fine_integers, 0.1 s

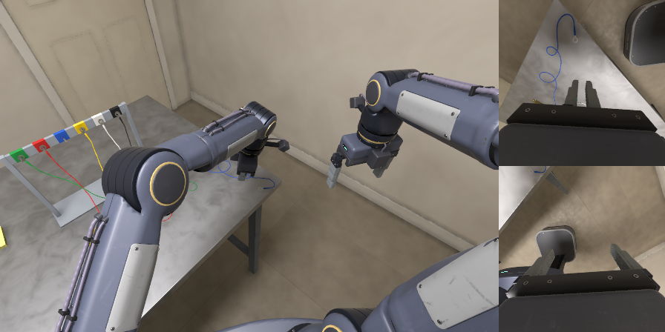R 366 -358 1069, 0 0 -100, 0 -100 0, 110. L 551 -135 937, 15 15 -98, -95 30 -10, 14. Camera 49 -22 1541, 65 -17 -74, -26 -97 0
36596,-35850,106877,-31404,4,23,11000,55129,-13484,93687,-17389,23584,446,1370

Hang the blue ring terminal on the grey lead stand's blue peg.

36614,-35840,106868,-31406,2,17,11000,55741,-18775,90508,-18670,23878,-294,1370
